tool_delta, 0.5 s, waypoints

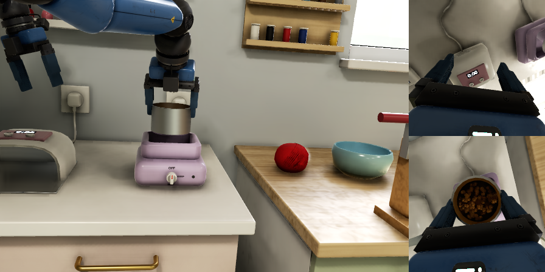R -68 132 833, -1 89 47, 100 0 2, 89. L -389 97 870, 27 95 12, 90 -21 -39, 94. Camera 295, 2 22 97, 100 -7 0

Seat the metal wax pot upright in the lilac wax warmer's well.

R490500516500500500490 L500500500500500500500
